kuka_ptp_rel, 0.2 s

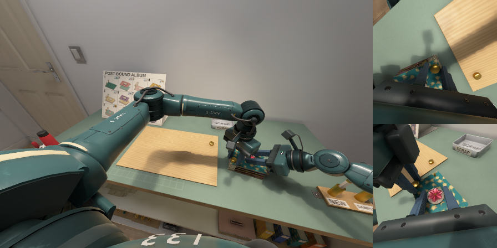R joints 81 42 -98 96 120 -29 -47, 514 -26 58, 20 80 -56, 97 -23 1, 40. L joints 89 18 -92 87 -91 87 -139, 473 31 54, -1 0 -100, 48 88 0, 30. Torso joints 310. Base. Head 29 36. Camera 106 43 453, 71 39 -59, 49 -87 0

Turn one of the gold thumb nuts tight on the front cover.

R: GRIP(30.5)
L: PTP_REL {A1 -0.18, A2 0.12, A3 0.26, A4 0.15, A5 -0.22, A6 0.04, A7 22.56}
